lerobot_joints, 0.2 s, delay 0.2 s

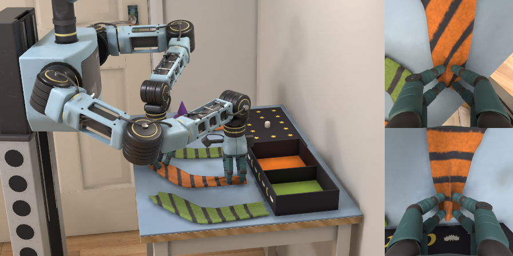R joints 68 25 -71 79 68 -95 -50, 532 -111 16, 0 0 -100, -18 98 0, 11, tips 19 -14 131, 19 14 131, -19 14 131, -19 -14 131. L joints 94 12 -106 116 86 -75 148, 302 -24 16, 0 0 -100, -72 -69 0, 10, tips 19 12 131, 19 -14 131, -19 -14 131, -19 14 131. Torso joints 601. Base. Camera 593 -1730 861, -10 91 -39, 99 10 -3
{"right_j1.pos": 67.9, "right_j2.pos": 24.6, "right_j3.pos": -70.5, "right_j4.pos": 78.8, "right_j5.pos": 68.4, "right_j6.pos": -95.3, "right_j7.pos": -50.5, "right_grip.pos": 10, "right_thumb_x.pos": 18.6, "right_thumb_y.pos": -13.9, "right_thumb_z.pos": 131.1, "right_index_x.pos": 18.6, "right_index_y.pos": 13.5, "right_index_z.pos": 131.2, "right_middle_x.pos": -18.6, "right_middle_y.pos": 14.0, "right_middle_z.pos": 131.1, "right_ring_x.pos": -18.6, "right_ring_y.pos": -13.7, "right_ring_z.pos": 131.2, "left_j1.pos": 93.5, "left_j2.pos": 12.3, "left_j3.pos": -105.9, "left_j4.pos": 116.3, "left_j5.pos": 86.2, "left_j6.pos": -74.9, "left_j7.pos": 147.9, "left_grip.pos": 9, "left_thumb_x.pos": 18.6, "left_thumb_y.pos": 11.8, "left_thumb_z.pos": 131.4, "left_index_x.pos": 18.6, "left_index_y.pos": -13.9, "left_index_z.pos": 131.2, "left_middle_x.pos": -18.6, "left_middle_y.pos": -13.9, "left_middle_z.pos": 131.2, "left_ring_x.pos": -18.6, "left_ring_y.pos": 14.4, "left_ring_z.pos": 131.2, "t1.pos": 600.9, "forward.pos": 0.0, "left.pos": 0.0, "turn_left.pos": 0.0}

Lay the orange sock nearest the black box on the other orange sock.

{"right_j1.pos": 67.8, "right_j2.pos": 24.4, "right_j3.pos": -70.7, "right_j4.pos": 78.4, "right_j5.pos": 68.3, "right_j6.pos": -95.1, "right_j7.pos": -50.7, "right_grip.pos": 0, "right_thumb_x.pos": 18.6, "right_thumb_y.pos": -6.2, "right_thumb_z.pos": 131.2, "right_index_x.pos": 18.6, "right_index_y.pos": 5.0, "right_index_z.pos": 131.3, "right_middle_x.pos": -18.6, "right_middle_y.pos": 6.3, "right_middle_z.pos": 131.1, "right_ring_x.pos": -18.6, "right_ring_y.pos": -6.2, "right_ring_z.pos": 131.2, "left_j1.pos": 93.3, "left_j2.pos": 12.3, "left_j3.pos": -106.1, "left_j4.pos": 116.1, "left_j5.pos": 86.0, "left_j6.pos": -74.7, "left_j7.pos": 147.7, "left_grip.pos": 0, "left_thumb_x.pos": 18.6, "left_thumb_y.pos": 2.3, "left_thumb_z.pos": 131.4, "left_index_x.pos": 18.6, "left_index_y.pos": -6.3, "left_index_z.pos": 131.2, "left_middle_x.pos": -18.6, "left_middle_y.pos": -6.2, "left_middle_z.pos": 131.2, "left_ring_x.pos": -18.6, "left_ring_y.pos": 6.8, "left_ring_z.pos": 131.2, "t1.pos": 600.4, "forward.pos": 0.0, "left.pos": 0.0, "turn_left.pos": 0.0}
